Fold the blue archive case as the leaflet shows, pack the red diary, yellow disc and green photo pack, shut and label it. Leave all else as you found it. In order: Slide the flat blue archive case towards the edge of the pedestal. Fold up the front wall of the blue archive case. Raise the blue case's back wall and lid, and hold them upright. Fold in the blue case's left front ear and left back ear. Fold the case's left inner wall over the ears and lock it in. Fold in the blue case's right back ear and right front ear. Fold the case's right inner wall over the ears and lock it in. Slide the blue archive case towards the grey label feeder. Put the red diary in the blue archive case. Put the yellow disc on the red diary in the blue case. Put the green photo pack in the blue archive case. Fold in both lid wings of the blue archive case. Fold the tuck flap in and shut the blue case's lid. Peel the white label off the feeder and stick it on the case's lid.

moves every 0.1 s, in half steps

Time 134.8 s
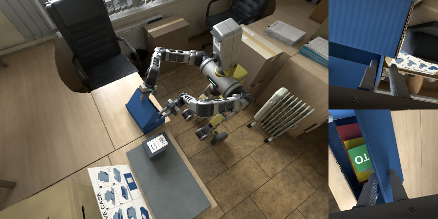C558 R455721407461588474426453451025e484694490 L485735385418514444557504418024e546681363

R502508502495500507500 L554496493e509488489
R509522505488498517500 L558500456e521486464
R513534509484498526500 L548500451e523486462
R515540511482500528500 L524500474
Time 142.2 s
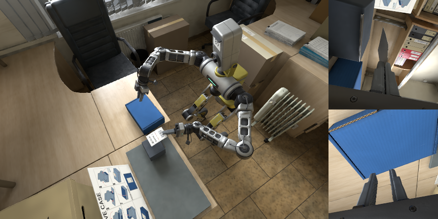C558 R448721407470591473554493416024e484693489 L488728353402498482503400498000e598713317

R480532438503450530500 L493496615504498504500e410520528
R486522461502472518500 L479498624504498502500e388524546
R495508486 L466498630504496498500e374526566
L452498631503494494500e371522582
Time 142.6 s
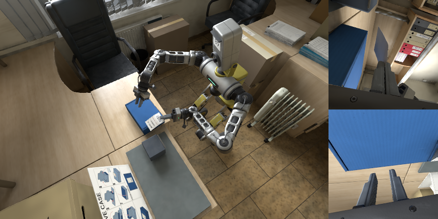C558 R446725400465588468568500427024e484695485 L483728380402499479502400495000e575717326

R500500502498500500500 L441498624503494492500e378512598
L434500611501496488500e397504602
L431504599501496488500e418502596
L432510587501498490500e436504592
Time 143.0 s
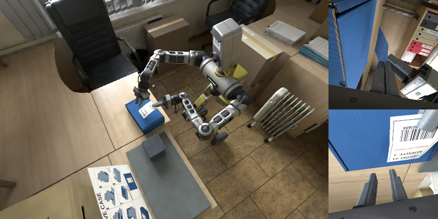C558 R446725400465588467568500427024e484695485 L470728400403506476495400494000e553719348

L441514574501498492500e451504583
L464512544
hold
L498500498
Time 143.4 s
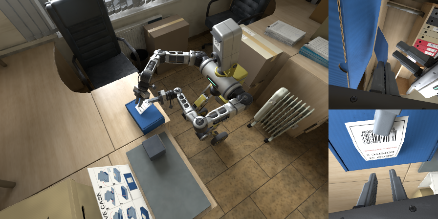C558 R446725400465588467568500427024e484695485 L462730410404510474492401493000e546720359

hold
hold
hold
R487524491 L496522496504500496500
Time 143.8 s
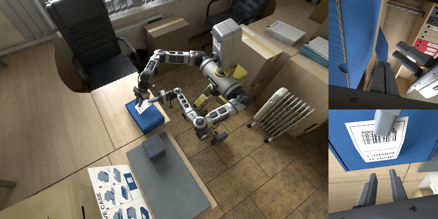C558 R446725400465588467568500427024e484695485 L462730410404510475492401493000e546720359

R474548482 L491542495505500493500
R474556482 L491546495505500493500
R483550488 L496532498504500496500
R491544493 L500518500
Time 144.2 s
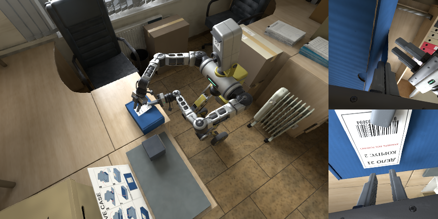C558 R441737397465588467568500427024e483700482 L461739409404515475487401489000e547724360

R496540496
R500532500
R500526502e500506502
R500518500e500502502 L500500500
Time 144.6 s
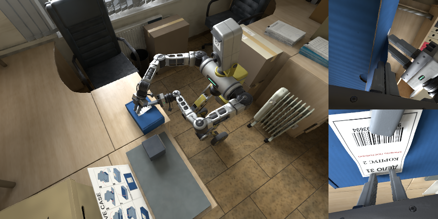C558 R441741396465588467568500427024e483703482 L461739409404515475487401490000e547724360

Re500502500
hold
hold
L500500502500500500510
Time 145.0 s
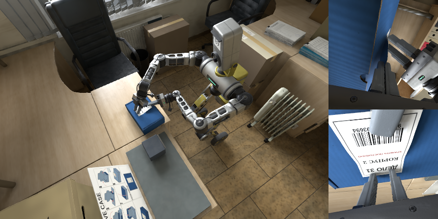C558 R441741396464587467568500427024e483703482 L461739409404515475487401490001e547724360

L500500500500500500509
L500500500
hold
L506500501
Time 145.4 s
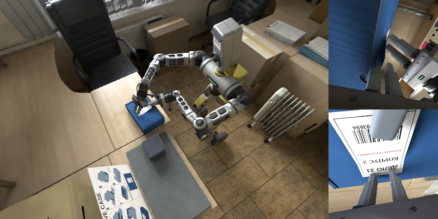C558 R441741396464587467568500427024e483703482 L461739409404515475487401490009e547724360

L531496507
L558492515
L560492515e505502489
L551498511500498498500e502500496
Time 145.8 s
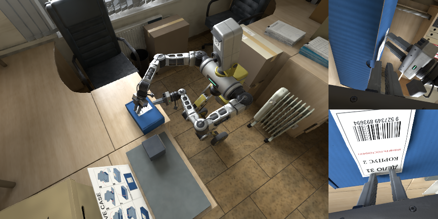C558 R441741396464587467568500427024e483703482 L470737412404515476487401490009e548724358

L540520502499492494500e500508504
L532542495497486490500
L523558490497484488500
R502516504 L515560485497484488500
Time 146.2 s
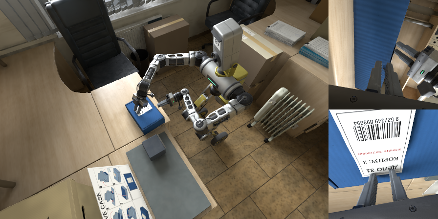C558 R441741396464587467568500427024e483703482 L478746411408521466481402490009e548728360

R519516514 L498546482497488492500
R537516529 L487526485
R547518536 L487510491
R549518536
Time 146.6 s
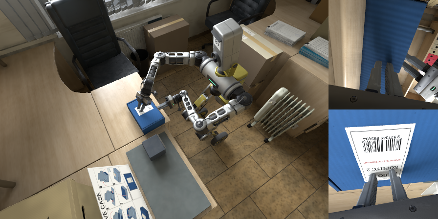C558 R448742401463587466568500427024e483703489 L478751409410522462480402491009e549731361

R549518534
R549518534505498493500
R547518534
R543518532
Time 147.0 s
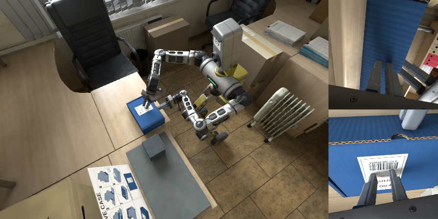C558 R457742407464587466569500428024e484704496 L477751409410522462480402491009e549731361

R530518521
hold
R507516505
hold
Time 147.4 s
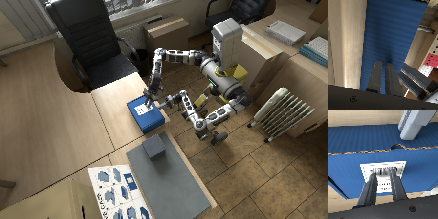C558 R459742409464587466569500428024e484704499 L477751409410522462480402491009e549731361

R504514504504500496526 L500502498502502498531
R502498504 L523492508502512498500
R499474506502502498500 L552480519500522498500e511486465
R500434502491502507500e503470512 L569472528500528498500e513482463
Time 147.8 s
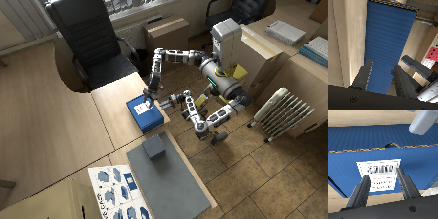C558 R459738409464587466569500427050e484703498 L485748411407523472478403493040e550730357

R502404502484500518500 L567474526500526500500e513484467
R500392502478500522500 L542484516500516500500
R500400502478500522500 L515494507
R500438500487500513500
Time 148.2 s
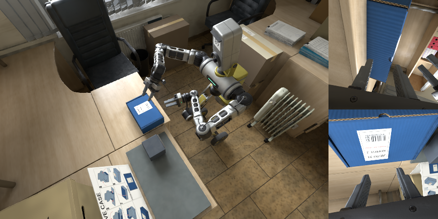C558 R460717410452575454569500427050e486696504 L492745414405524482477403495040e552728353

R500478500
hold
hold
R464528481505510491500
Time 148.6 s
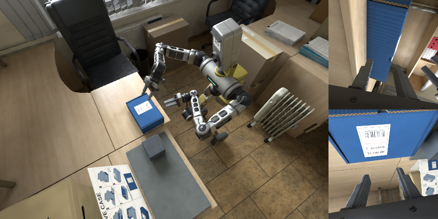C558 R459716409452575455568500427050e486695504 L492745414405523481477403495040e552728353

R428556462512522483500
R418570455516526480500
R426566461514524483500
R447560473511516487500
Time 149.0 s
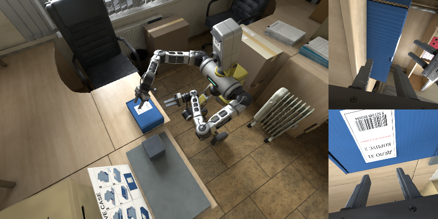C558 R443730401457585471554499416050e483698487 L492745414405524481477403495040e552728353

R468552483505508493500
R483548492
R489546495
R496540496
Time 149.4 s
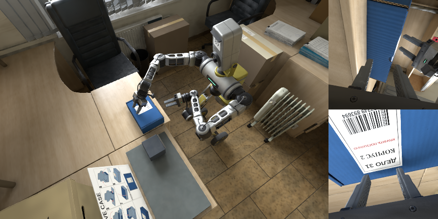C558 R439740399457586473553500415050e483702482 L492745414405524481477403495040e552728353

R498530498
R500518500
R500512500
R502498500
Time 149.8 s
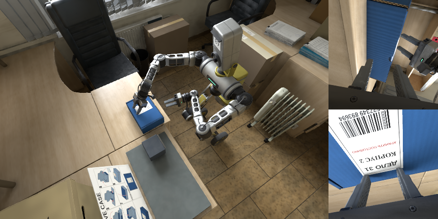C558 R439741399456586473552500415050e483703482 L492745414405523482477403495040e552728353

R504480502
R517454510496496504500e500474524
R534438521493492509500e500470548
R547432530491490513500e501480558
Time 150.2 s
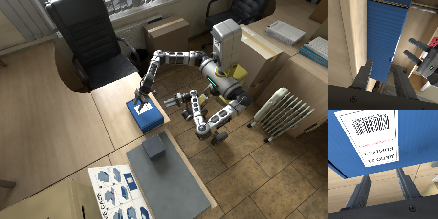C558 R444731402454583469556499417050e483699487 L492745414405523482477403495040e552728353

R553428533489488515500e506480566
R555428535488486517500e508484566
R553430531489486515500e509486557
R534454519493492509500e507488533
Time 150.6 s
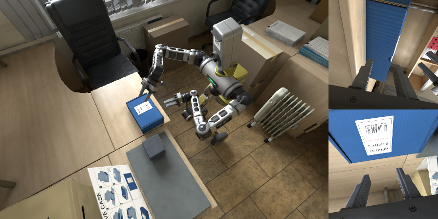C558 R456716409448574457563500423050e485695500 L492745414405523482477403495040e552727353

R513486507
hold
hold
hold
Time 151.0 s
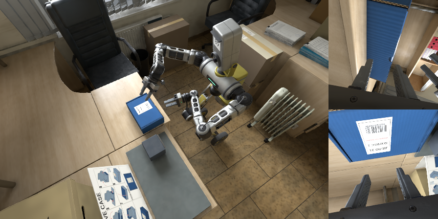C558 R456716409448574457564500423050e485695502 L492745414405524481477403495040e552728353

hold
hold
hold
hold
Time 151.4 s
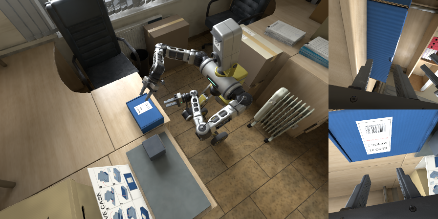C558 R456716409449574457564500423050e485695502 L492745414405524481477403495040e552728353

hold
hold
hold
hold
